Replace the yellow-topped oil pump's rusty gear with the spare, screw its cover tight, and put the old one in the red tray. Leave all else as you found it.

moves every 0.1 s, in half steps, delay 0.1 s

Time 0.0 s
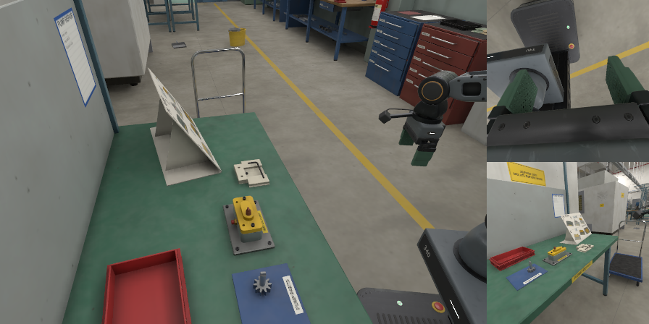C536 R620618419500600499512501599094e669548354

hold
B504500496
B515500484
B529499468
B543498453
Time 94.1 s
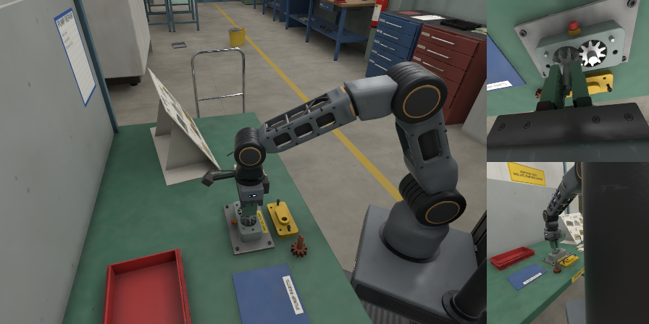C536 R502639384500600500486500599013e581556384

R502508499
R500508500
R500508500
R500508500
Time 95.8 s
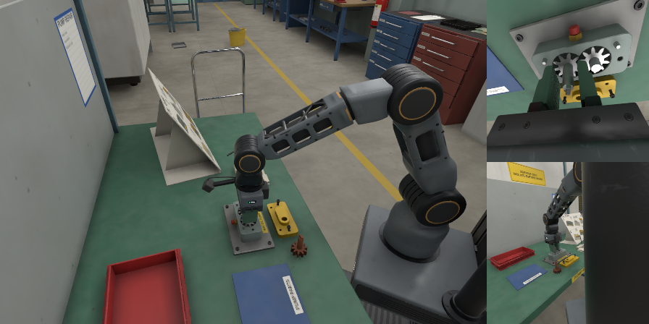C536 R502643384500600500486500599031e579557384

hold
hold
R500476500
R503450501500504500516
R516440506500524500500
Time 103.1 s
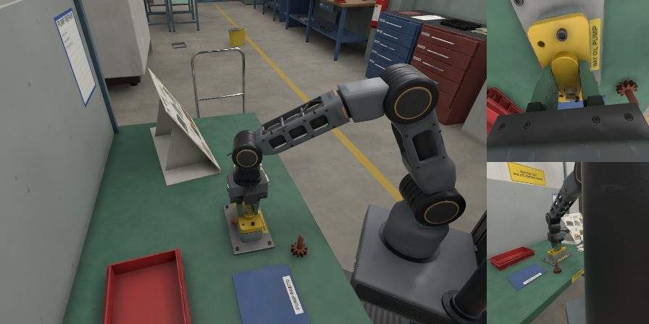C536 R501643389500600500598500520030e578557385

R500506500
hold
hold
R500502500
R500502500500500500516
R500500500
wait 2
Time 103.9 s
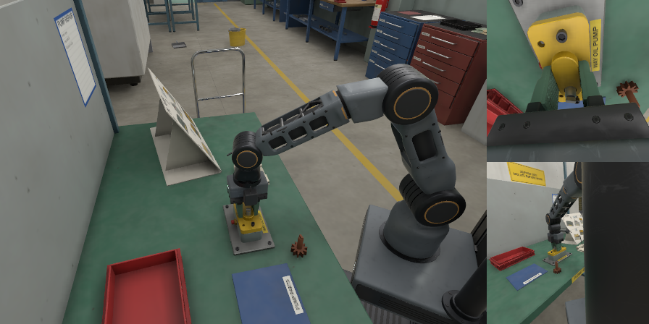C536 R501643389500600500598500520030e578557385

hold
hold
hold
hold
R500472500
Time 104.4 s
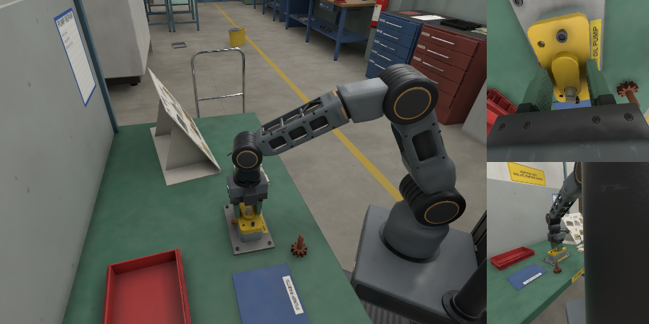C536 R501643389500600500598500520046e578557385

R500444504500494500478
R498434527501470497500
R492442555502444496500
R488464574501422494500
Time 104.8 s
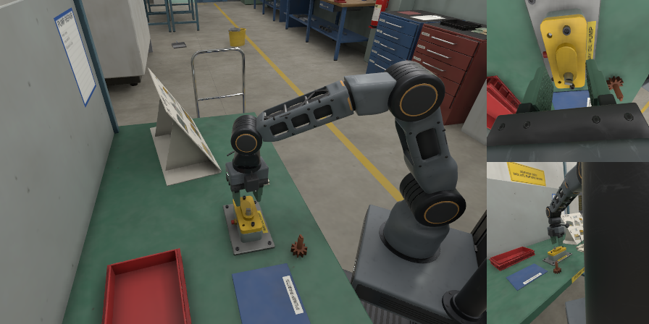C536 R501632392501600501594499535042e581556386

R489486583503410493500
R487496588502406492500
R486496587502406492500
R486496587500404493500
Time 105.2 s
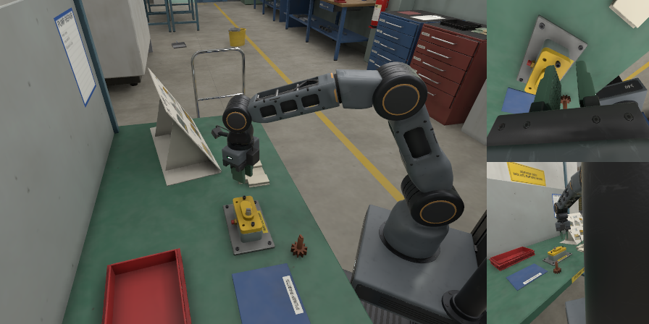C536 R498628410505600503553495585024e577558391

R487496588499404491500
R486498594498406489500
R484502595498408489500
R484510598498418489500
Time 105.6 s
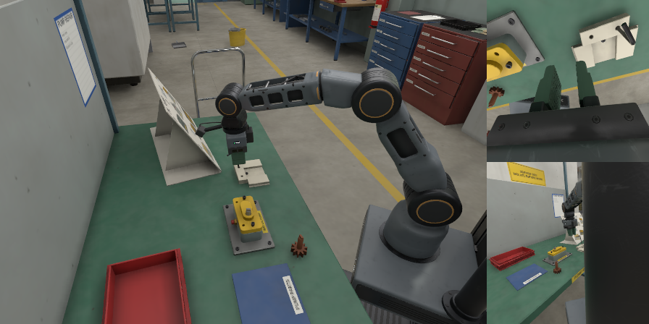C536 R495628430509599505485496599024e571564399

R485516597499432491500
R489516576498452494500
R493512552500470496500
R496506524501486497500
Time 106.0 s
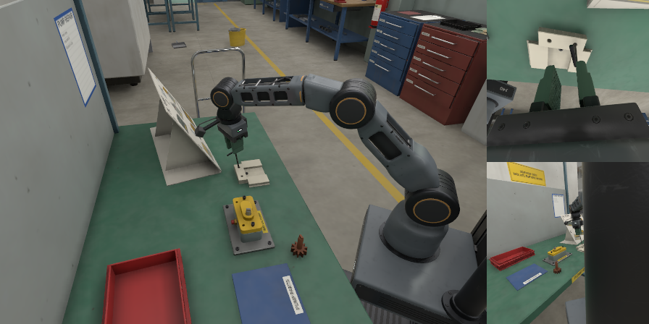C536 R493631448511599508443500582024e564573408

R498502508
hold
R500500500501500502500
hold
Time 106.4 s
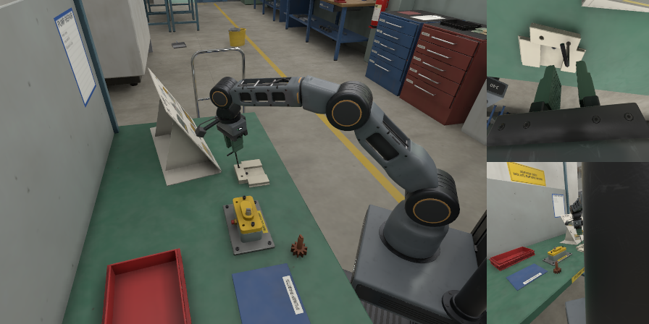C536 R492631450512599508440500580024e563575409

hold
R499518498502500496500
R499538498505502492500
R500550500506502494500
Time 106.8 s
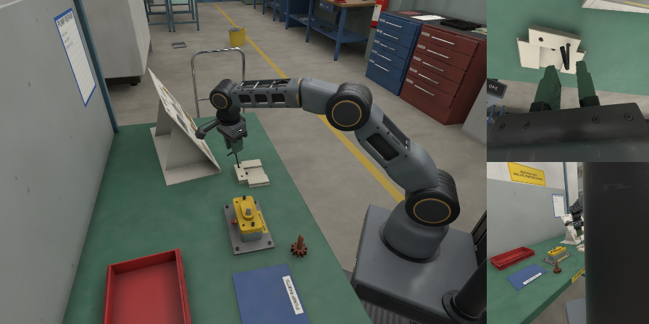C536 R492634450513599510440500580024e562575409

R505550504503500498500
R508542505
R505532504
R501516502
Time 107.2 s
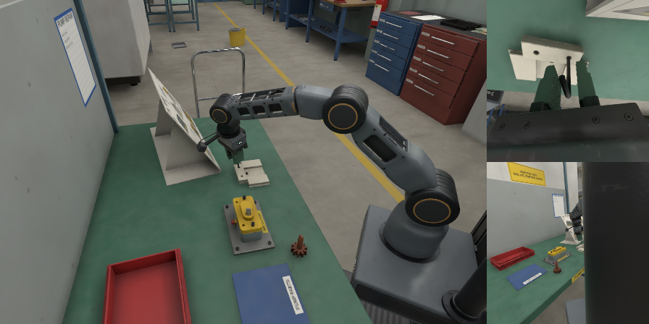C536 R493644450515598512440500580024e561577409

hold
hold
R500498500500500500476
hold
R500500500
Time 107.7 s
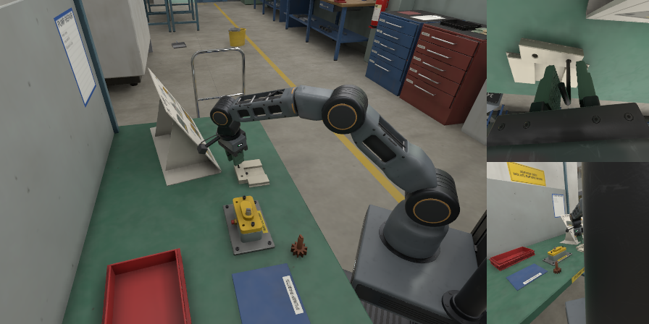C536 R493645451515598512441500580024e561577410

hold
hold
hold
hold
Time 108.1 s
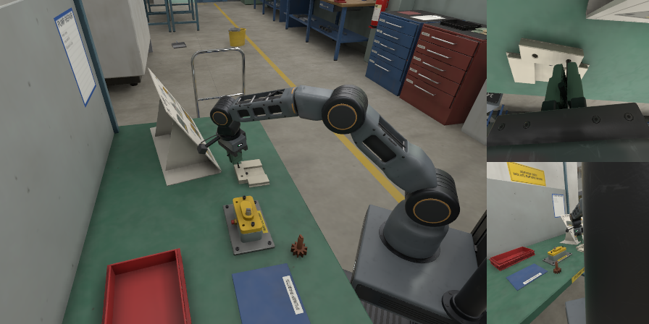C536 R493645451515598512440500580005e561577410

hold
R498480497
R496458493500498500500
R497442481497484499500
R503440463492468498500
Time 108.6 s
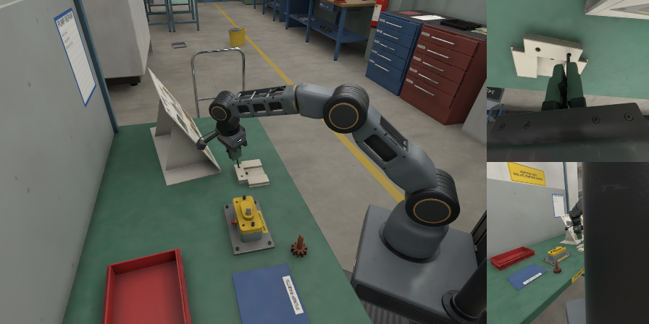C536 R493639449515598512439500579005e561576409

R513434438489440498500
R520430416486416497500
R523434402483406496500
R523448393483402496500
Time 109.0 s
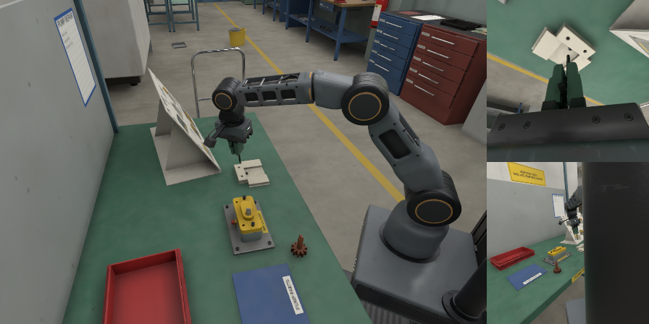C536 R496625435511599510409506540005e568567402

R523466386485400498500
R522482382487402499500
R521494380487402499500
R520498378488402500500
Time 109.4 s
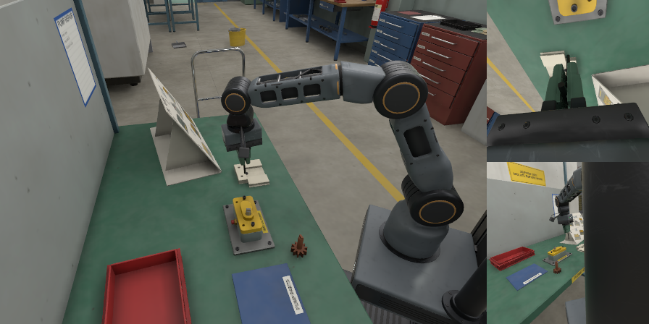C536 R500618410507600506406508468005e578558392

R520500378489402502500
R519502384491404501500
R517508399492410503500
R513514423493422504500
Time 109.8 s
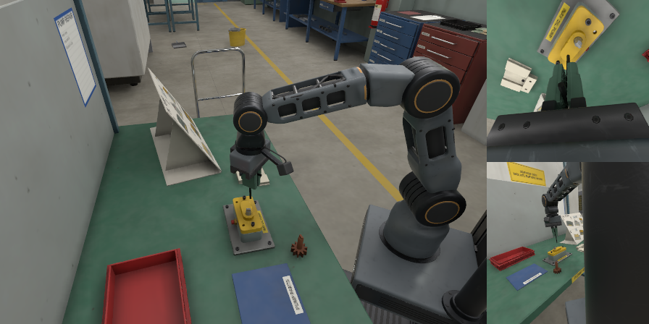C536 R504619385503600503451504413005e586554384

R507516455495440503500
R505518478497458502500
R500512493498480501500
R501504497
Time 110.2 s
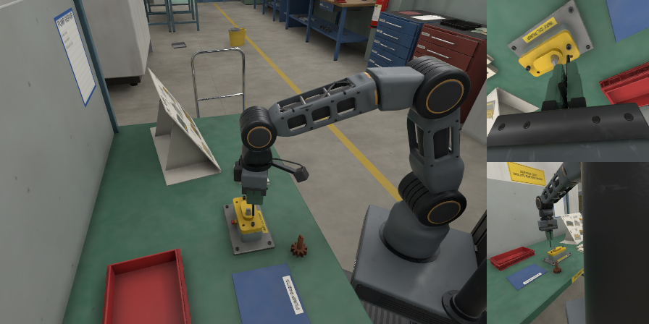C536 R506622376500600500489500401005e588553382

hold
R500500500500500500500
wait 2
R499514503
R499526503
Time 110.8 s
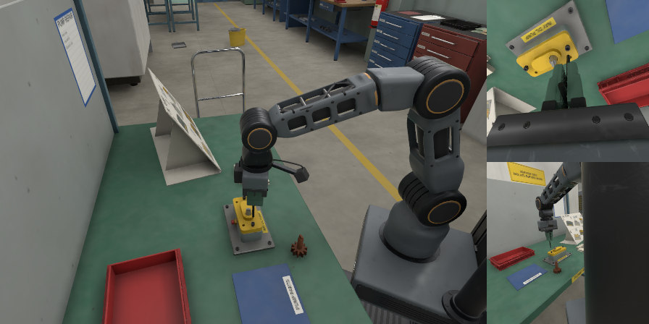C536 R506622376500600500490500401005e588553382

R501528502
R500522500
R500520500
R500518500
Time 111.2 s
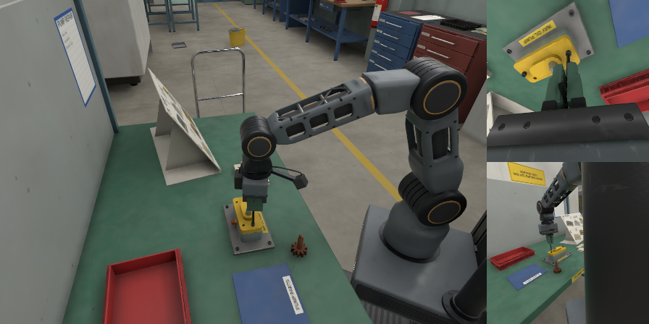C536 R506628376500600500490500401005e587553382

R500512500
hold
hold
R499506498500546500500
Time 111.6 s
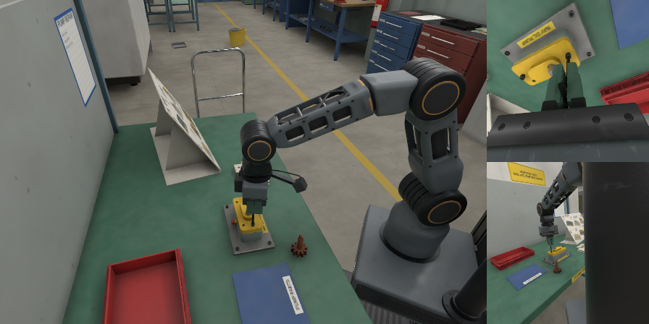C536 R506629376500600500490500401005e586553382

R499504498500594500500
R498504497499612498500
R498504497497614499500
R498504497498614501500
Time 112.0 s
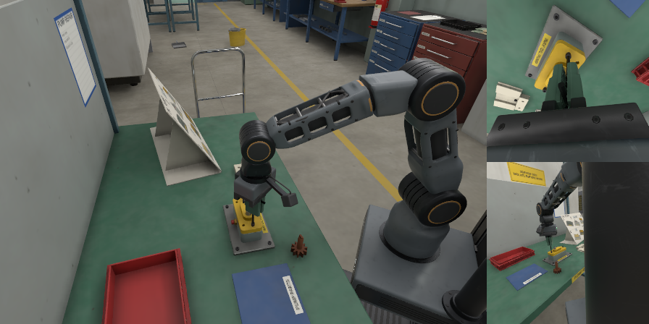C536 R506629376500600500432500427005e586553382

R496504498500616500500
R496504498499614498500
R496504500497614499500
R496504500498614501500
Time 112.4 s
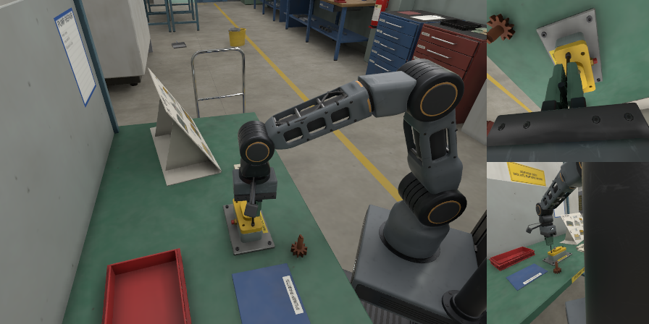C536 R505629376500600500400500503005e585554381

R496504500498614501500
R497504502500614500500
R497504502498614501500
R498504504498614501500
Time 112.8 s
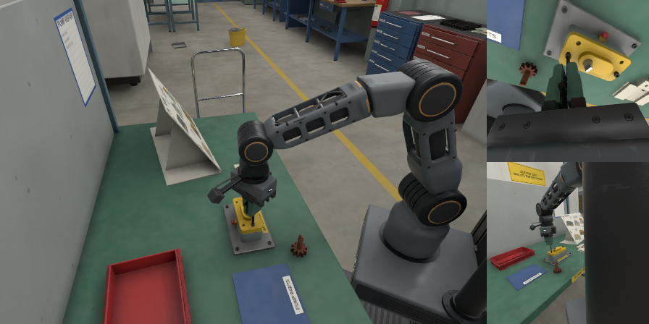C536 R504629376500600500435500576005e585554381

R498504504498614501500
R499504503497614499500
R499504503500616500500
R499504503500616500500
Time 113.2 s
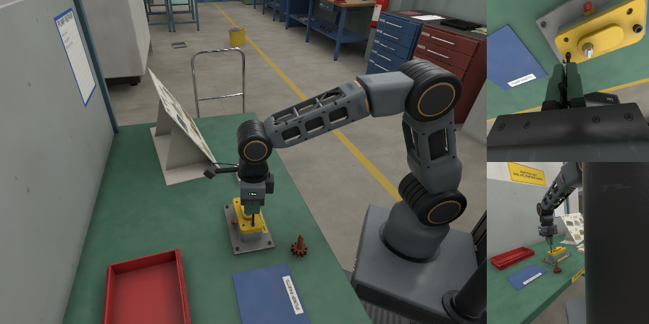C536 R504629377500600500514500599005e585554382

R501504502498614501500
R502504503498616501500
R501504502498614501500
R501504502500616500500
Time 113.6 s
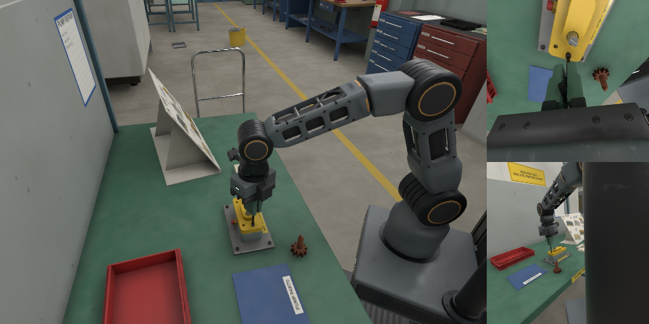C536 R504630377500600500584500555005e585554382

R503504501500616500500
R503504501498616501500
R503504501498614501500
R502504499500614500500
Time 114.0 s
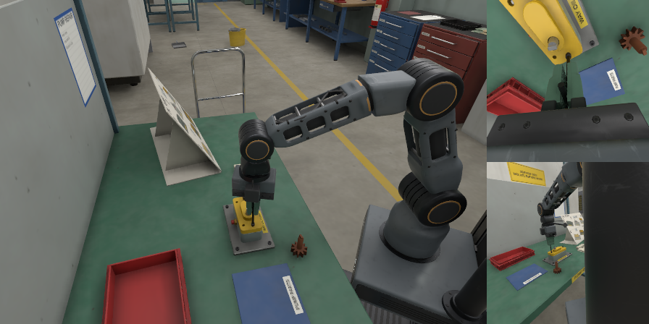C536 R505630377500600500597500474005e586554382

R503504498500616500500
R502504496500616500500
R501502497498608501500
R501496497500570500500
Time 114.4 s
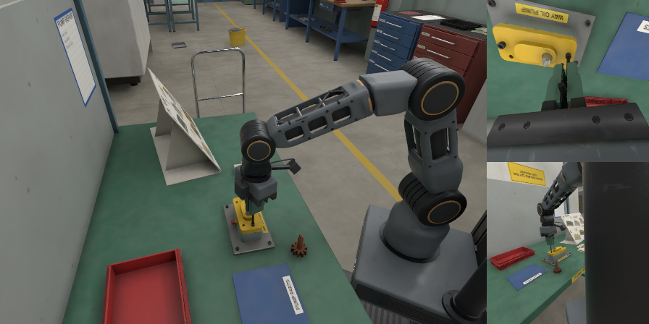C536 R506630377500600500545500411005e586553382

R500490500500516500500
R498490501500454500500
R499496503500408500500
R498500504500386500500
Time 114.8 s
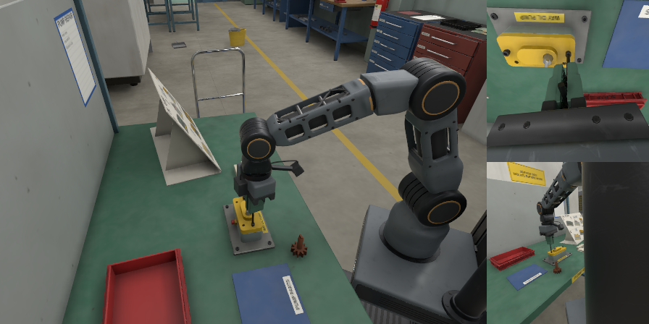C536 R506628377500600500549500413005e587553382

R497500502500384500500
R497500502500382500500
R496500500500380500500
R497498499500380500500
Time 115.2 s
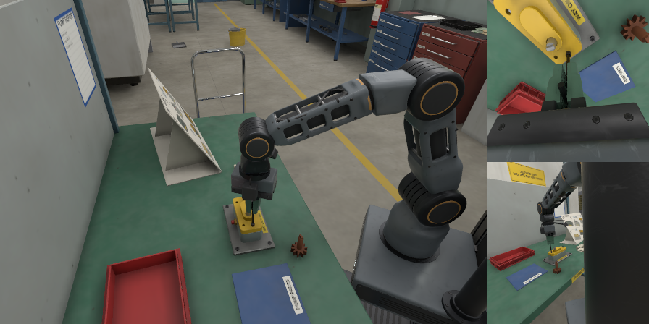C536 R505628377500600500598500481005e586553382

R497500499502380499500
R497500499502382499500
R496500498500382500500
R498500497500382500500
